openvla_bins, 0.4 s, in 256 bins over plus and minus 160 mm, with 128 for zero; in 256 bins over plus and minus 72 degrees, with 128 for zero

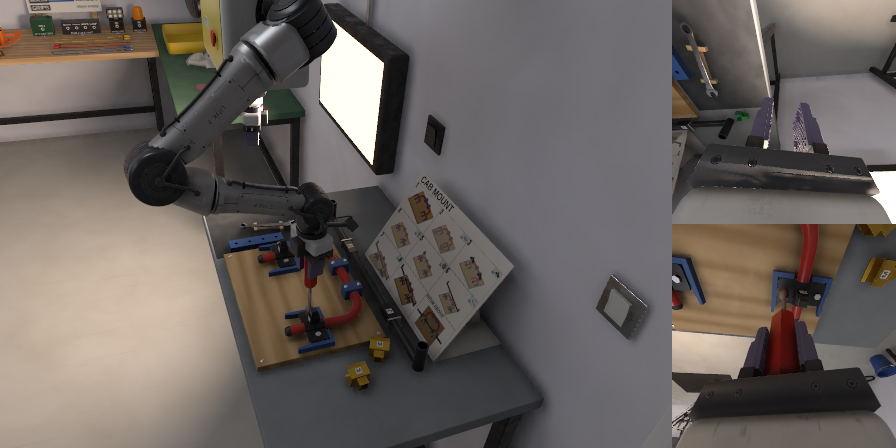R -59 99 1230, -6 81 58, 61 49 -62, 29. L -264 -268 1693, -6 81 58, -9 -58 81, 28. Base. Camera 993, 6 -81 -58

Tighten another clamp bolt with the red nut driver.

129 127 128 123 196 177 0 128 128 128 128 128 128 75 128 128 128
